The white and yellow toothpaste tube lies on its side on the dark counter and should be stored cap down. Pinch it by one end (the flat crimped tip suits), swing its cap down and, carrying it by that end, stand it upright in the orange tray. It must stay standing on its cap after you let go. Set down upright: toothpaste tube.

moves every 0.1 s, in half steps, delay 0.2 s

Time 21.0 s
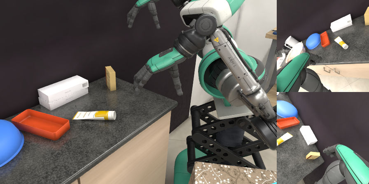C529 R505557498500600500401500516096t515488623i521606624m504606625r487607622l472604602e551535573 L513579400500600500599500484096t515512623i521394624m504394625r487393622l472396602e590594375

hold
Lm500502500
Li498500500m500519499r500511501l500502501
Li496500500m500544485r500542494l502524507
Li495500500m502555462r502563467l506554496
Lm502541456r503551448l507561468
Li498500500m502517469r502523457l505538455
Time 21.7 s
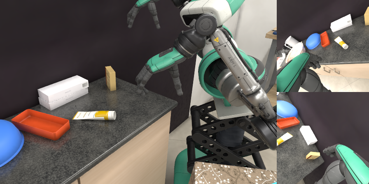C529 R505557499500600500401500516096t515488623i521606624m504606625r487607622l472604602e551535573 L513579400500600500599500484091t515512623i519394624m504417622r487410622l472403606e590594375

Ll501511465
Lm500501494l500500486
Li500501500m500500496r500499495l500499494
L491500506500506500500t500494501i500506501
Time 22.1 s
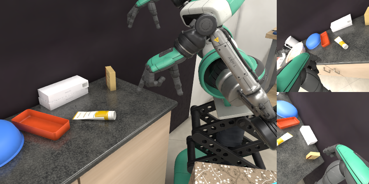C529 R505557498500600500401500516096t515488623i521606624m504606625r487607622l472604602e551535573 L513579400500600500599500484072t515512623i515395624m506456578r490461571l478462564e590594375

L474500517500514500500t500489501i500511501e470500496
L458502528500522500500t500488501i500514498e458496496
L445504538500530500500t500489499i500514492
L438506542500534500500t500489494i500510491
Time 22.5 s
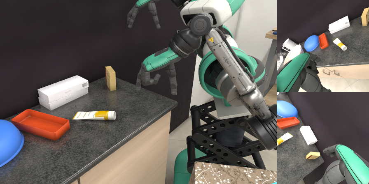C529 R505557498500600500401500516096t515488623i521606624m504606625r487607622l472604602e551535573 L510579402500600500597500478059t515504624i516404625m506456575r490460566l478461560e587594375

L435510546500536502500t500490489i500505492
L435512546502536502500t500497494i500502495
L436516544502536502500t499498493
L436520544500536502500t500498499i500502499m500500499l501500499
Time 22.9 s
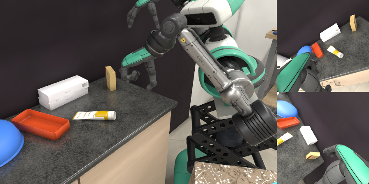C529 R505557498500600500401500516096t515488623i521606624m504606625r487607622l472604602e551535573 L496582411500600500589499454038t516490617i516418615m506456575r490460566l478461560e576590375

L436522544500534502500t500494498i500505499m500500497r500500498l501500498
L436524544502534500500t500499498i499500499m500501500r501500500l501500500
L436526542502536500500m500500501r500500501
L438530542502536502500r500500501l500500501
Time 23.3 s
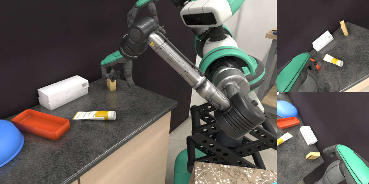C529 R505557498500600500401500516096t515488623i521606624m504606625r487607622l472604602e551535573 L482586421500600500573500432033t515487614i516421613m506456573r490460565l479461559e564586376

Re500500498 L441532541502534502500i500499500e446478524
L443534539500534502500
L443534537500536502500
R502498500 L448540536502536502500
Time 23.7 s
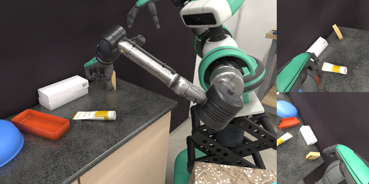C529 R505557498500600500401500516096t515488623i521606624m504606625r487607622l472604602e551535573 L468593430500600500553500415035t515488612i515418612m506456574r490460566l479461560e552581381

L450544535502534502500e446484536
L453544531500534502500e447480540
L457544530500536502500e444484546
L460550527500536500500
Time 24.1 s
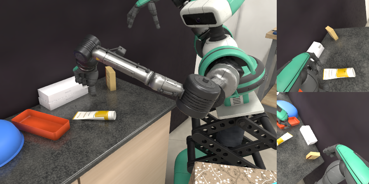C529 R505557498500600500401500516096t515488623i521606624m504606625r487607622l472604602e551535573 L457602438500600501528501404036t515488612i515418612m506456574r490460566l479461560e539578388

L463552523502534500500
L469550520502534502500e453502550
L476548516500532502500
L481542512500526502500
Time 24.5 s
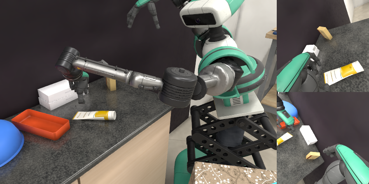C529 R505557499500600500401500516096t515488623i521606624m504606625r487607622l472604602e551535573 L449614443501600501502501400036t515488612i515418612m506456574r490460566l479461560e527577399

L486542509500518502500
L491530504
L498512502500502500500
hold
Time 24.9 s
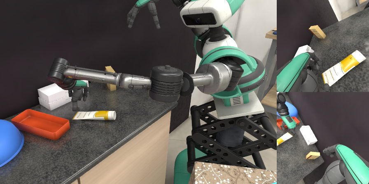C529 R505557499500600500401500516096t515488623i521606624m504606625r487607622l472604602e551535573 L445623446500600501485501401036t515488612i515418612m506456574r490460566l479461560e520579408

hold
hold
hold
L500516502
L501532504
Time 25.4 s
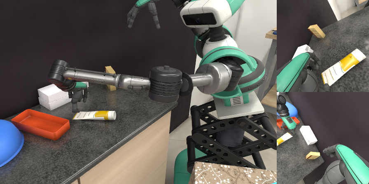C529 R505557499500600500401500516096t515488623i521606624m504606625r487607622l472604602e551535573 L445624446500600501484501401036t515488612i515418612m506456574r490460566l479461560e519579408

L503540505498502500500
L502540502
L500536502
L500530500
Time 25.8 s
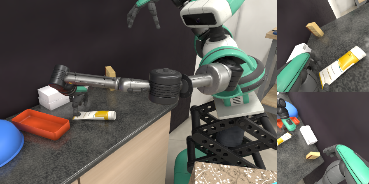C529 R505557498500600500401500516096t515488623i521606624m504606625r487607622l472604602e551535573 L445629446500600501484501401036t515488612i515418612m506456574r490460566l479461560e519581408

L502524500e498502500
L502518500e500496500
L500516500
hold
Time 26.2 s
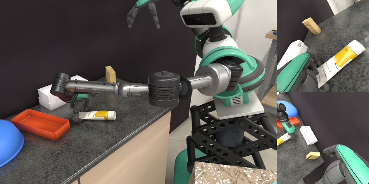C529 R505557498500600500401500516096t515488623i521606624m504606625r487607622l472604602e551535573 L445636446500600501484501401036t515488611i515418612m506456574r490460566l479461560e519583408

hold
L500512500t502495496i501505496
L500510500
L500508500502500498500i501505497
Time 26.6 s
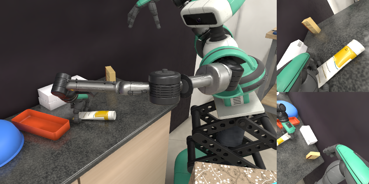C529 R505557499500600500401500516096t515488623i521606624m504606625r487607622l472604602e551535573 L445636446499600500484500401036t515488611i515418612m506456574r490460566l479461560e519582408

L502502500t500499501i500501501
Lt499497501i500504501m500500498r500500498l500500498
Lt500493500i501508499m500500497r500500497
Lm500500497r500500497l501500497
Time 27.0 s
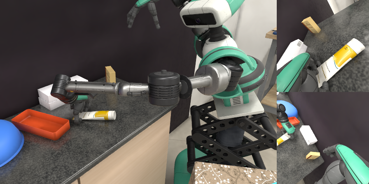C529 R505557499500600500401500516096t515488623i521606624m504606625r487607622l472604602e551535573 L445637446500600501484501401030t516484607i516421608m506456574r490460566l479461560e519583408

Lt501492499m500500497r500500497
L500500500m500500497r500500497l501499497
L498490500501500506500m500500497r500500497
L498476502501500515500m500500497r500500497l500500498
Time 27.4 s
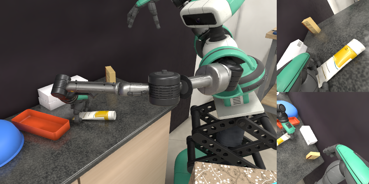C529 R505557498500600500401500516096t515488623i521606624m504606625r487607622l472604602e551535573 L445637447500600501484501401030t515484608i516423609m506456571r490460563l479461557e519582408

L500460500504500521500i501507498m500500497r500500497l500500498
L506454499505500526500
L509450498506500530500m500500497r500499498l500499498
L506446499507500534500
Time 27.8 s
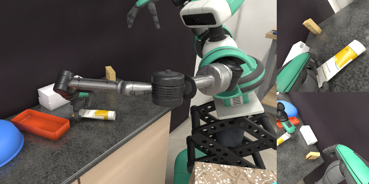C529 R505557498500600500401500516096t515488623i521606624m504606625r487607622l472604602e551535573 L444632447491600502484501401029t516484608i516423609m506456567r490460559l479460554e522581404

L504446501507500536500
L504450501507500534500m500499498r499499499l500499499
L506454501507500534500e542494464
L504456501507500534500
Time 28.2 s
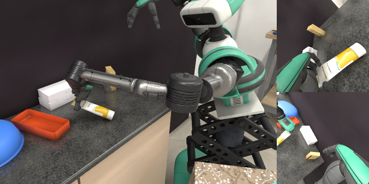C529 R505557498500600500401500516096t515488623i521606624m504606625r487607622l472604602e551535573 L444621447466594506483500401029t516484608i516423609m506456564r490459558l479459552e532579394

L504460501507500534500r500499499
L504466499505500534500
L502470498505500536500
L502472500507500536500
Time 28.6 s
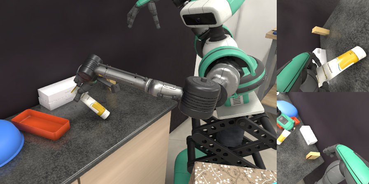C529 R505557498500600500401500516096t515488623i521606624m504606625r487607622l472604602e551535573 L444611447444582510483501401030t516484608i516423609m506455563r490458557l478459551e541579387

L506474499507500534500
L509470498507500534500
L510458492506500532500
L508446483505500527500
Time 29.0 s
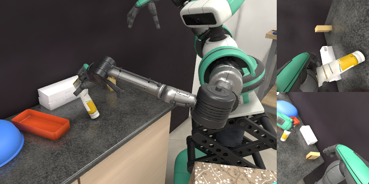C529 R505557498500600500401500516096t515488623i521606624m504606625r487607622l472604602e551535573 L444604447424564513483500401030t516483608i516423609m506455563r490458556l478459551e550582382

L490442469502500519500
L468448459502500511500
L445468450501500506500
L433484448501500504500
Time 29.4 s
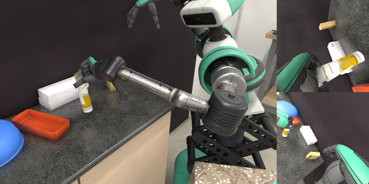C529 R505557498500600500401500516096t515488623i521606624m504606625r487607622l472604602e551535573 L444593443413547515483500401029t516483608i516423609m506455563r490458556l478459551e555584379

L431494449501500504500
L436496454501500506500
L447498461501498506500
L456498466
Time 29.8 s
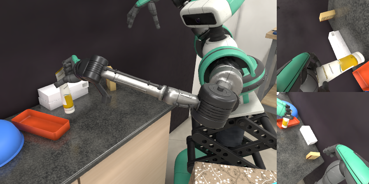C529 R505557498500600500401500516096t515488623i521606624m504606625r487607622l472604602e551535573 L432589433412544516483500402029t516483608i516423609m506455563r490458556l478459551e548581383

L464498474500500502500
L475498483
L488498489
hold
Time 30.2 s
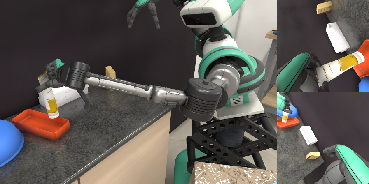C529 R505557498500600500401500516096t515488623i521606624m504606625r487607622l472604602e551535573 L420589425410541516483500402029t516483608i516423609m506455563r490458556l478459551e540579387

hold
L502498502500498500500
hold
hold
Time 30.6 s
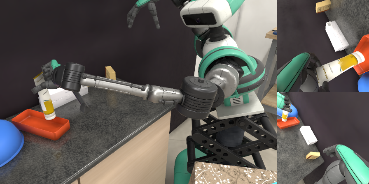C529 R505557498500600500401500516096t515488623i521606624m504606625r487607622l472604602e551535573 L419589423410541516483500402029t516483608i516423609m506455563r490458556l478459551e538579388

L500518498499500504500
L502536498498500508500
L502546500500500508500
L500546500500500508500
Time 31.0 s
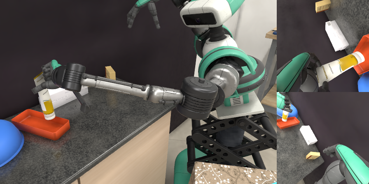C529 R505557499500600500401500516096t515488623i521606624m504606625r487607622l472604602e551535573 L418590423410540515483500401029t516483608i516423609m506455563r490458556l478459551e539580388

L500540500
L502532500
L502524500
L502516500
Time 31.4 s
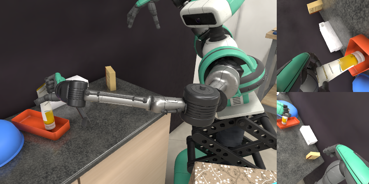C529 R505557498500600500401500516096t515488623i521606624m504606625r487607622l472604602e551535573 L418600423408535515483499401029t516483608i516423609m506455563r490458556l478459551e541584386

L502508500
hold
hold
hold
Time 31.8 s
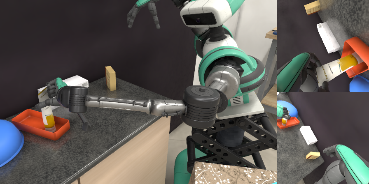C529 R505557498500600500401500516096t515488623i521606624m504606625r487607622l472604602e551535573 L419603423408535515483499401029t515483608i516423609m506455563r490458556l478459551e541585386

Lt500496499i500504499
L500500500t501500500i500501500
L500498500t500501502i500499502
Lt500501503i500499503
L502496498t500501503i500498504
L508494500t499502505i499498505
L521488498t500506510i500492512m500501504r500500503l500501501
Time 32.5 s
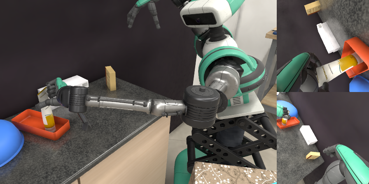C529 R505557498500600500401500516096t515488623i521606624m504606625r487607622l472604602e551535573 L419603423408535515483499401031t515485609i516421610m506455563r490458556l478459551e541585386

L536482495t500513513i500488512m500501506r500501504l501502505
L553470490t500515509i501488508m500500506r500503505
L568456489t501511504i500491502m500500506r500501505l500501503
L572448488t501506500i500495500m500500505r500500504l500500502
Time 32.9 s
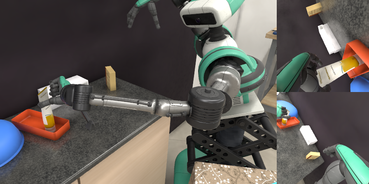C529 R505557499500600500401500516096t515488623i521606624m504606625r487607622l472604602e551535573 L423601423408535515483498401043t515492621i515411624m506456566r490458559l478460553e545585384

L568446489t500504500m500501504r500499503l500500502
L555454493r500500502
L538464493m500500501r500500502l500500502
L519480496m500500501
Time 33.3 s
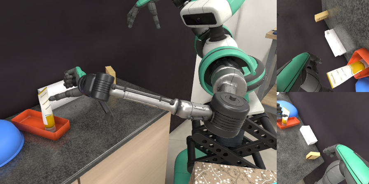C529 R505557498500600500401500516096t515488623i521606624m504606625r487607622l472604602e551535573 L437591420407535515484498401059t516504625i515402626m506456573r490459564l478461557e558586378

hold
Ll501500501
hold
hold
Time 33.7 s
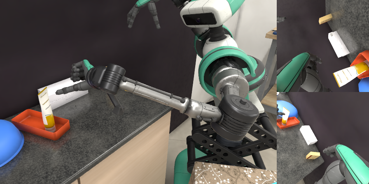C529 R505557498500600500401500516096t515488623i521606624m504606625r487607622l472604602e551535573 L442586419408535515484498401061t515505625i515402626m506457574r490459566l478461559e562587377

hold
hold
hold
hold
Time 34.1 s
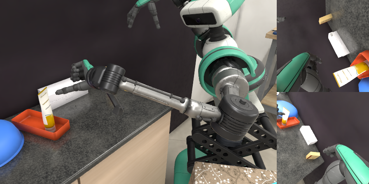C529 R505557498500600500401500516096t515488623i521606624m504606625r487607622l472604602e551535573 L442586419408535515483498401061t515505625i515402626m506457574r490459566l479461560e561587377

hold
hold
hold
hold
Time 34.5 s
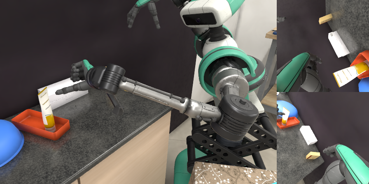C529 R505557498500600500401500516096t515488623i521606624m504606625r487607622l472604602e551535573 L442586419408535515483498401061t515505625i515402626m506457574r490459566l479461560e561587377

done
